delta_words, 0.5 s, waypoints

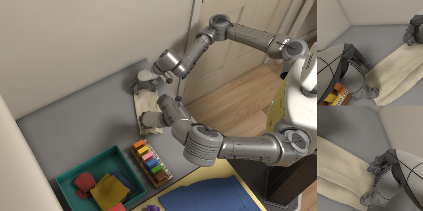R 24 1485 991, 6 100 -3, -100 5 -7, 65, tips 12 11 134, 25 91 135, 7 93 135, -12 92 132. L 48 1447 800, 2 97 24, 100 0 -9, 34, tips 13 -16 134, 16 -85 136, 6 -47 80, -11 -43 71. Base. Camera 1504, 5 85 52, 100 -6 0

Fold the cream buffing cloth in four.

R right 7 down 4 tipnear 1 tipleft 1 open 14t499494500i500507500m499509501r500506499 L right 0 close 1t500500500i500500500m500500501r500500500 B500500500
